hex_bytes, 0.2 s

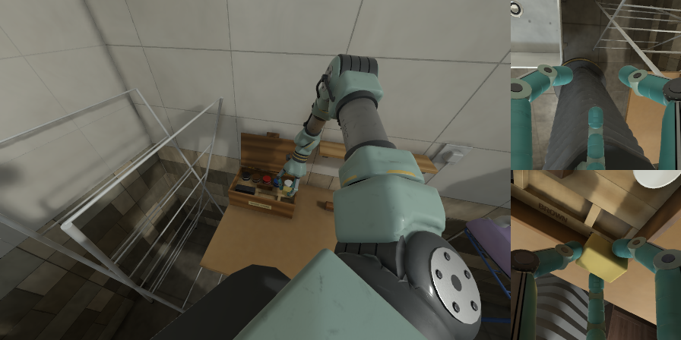R 141 571 501, -23 95 -22, 93 14 -35, 36, tips 0 -24 146, 24 14 146, -22 13 146. L -424 204 -26, -16 97 20, -29 -24 93, 55, tips 0 35 147, 30 -18 147, -31 -18 147. Base. Head -38 42. Camera 719, 0 67 74, 100 0 0

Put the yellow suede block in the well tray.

82C80B8747F37F57D9D9E8008008008008008008008008008008008008008008009CE800800800800800800800800800800800800800800
